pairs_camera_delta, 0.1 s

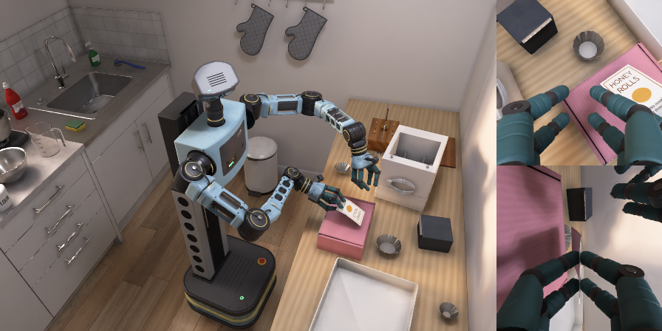R 361 152 1545, 88 47 -11, 24 -63 -74, 0, tips 19 -5 131, 19 8 130, -19 7 130, -19 -6 130. L 472 76 1552, 31 92 25, -86 39 -34, 22, tips 18 19 132, 19 -19 131, -19 -19 131, -19 19 131. Base. Camera 1306, -7 -76 -65

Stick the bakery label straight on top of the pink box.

R: position x=+3 y=+12 z=+16 rotation rx=+0.3 ry=-1.1 rz=+0.5 thumb thumb_x=+0 thumb_y=+3 thumb_z=-2 index index_x=+0 index_y=-6 index_z=-3 middle middle_x=+0 middle_y=-3 middle_z=-1 ring ring_x=+0 ring_y=+4 ring_z=-1 | L: position x=-8 y=+30 z=-4 rotation rx=+2.1 ry=-3.0 rz=-0.3 grip=+1 thumb thumb_x=+0 thumb_y=+0 thumb_z=+0 index index_x=+0 index_y=+0 index_z=+0 middle middle_x=+0 middle_y=+0 middle_z=+0 ring ring_x=+0 ring_y=+1 ring_z=+1 | base forward=+0 left=+0 turn_left=+0.0
